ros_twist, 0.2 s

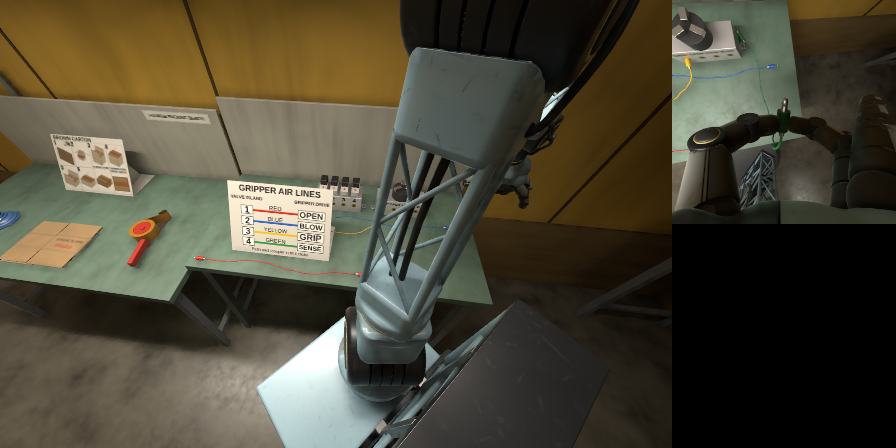R 168 -571 1200, 10 -39 -92, -84 -53 14, 8, tips 0 -18 157, 30 106 172, 0 13 160, -30 94 176. Base. Camera 1 154 1709, 52 -41 -75, -62 -78 0

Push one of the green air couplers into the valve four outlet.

twist: {linear: {x: 0.199, y: 0.147, z: -0.123}, angular: {x: 0.27, y: 0.38, z: 0.19}}
gripper: {position: 0.000}
thumb: {thumb_x: 0.000, thumb_y: 0.000, thumb_z: 0.000}
index: {index_x: 0.000, index_y: 0.000, index_z: 0.000}
middle: {middle_x: 0.000, middle_y: 0.000, middle_z: 0.000}
ring: {ring_x: 0.000, ring_y: 0.000, ring_z: 0.000}
cmd_vel: {linear: {x: 0.000, y: 0.000}, angular: {z: 0.00}}
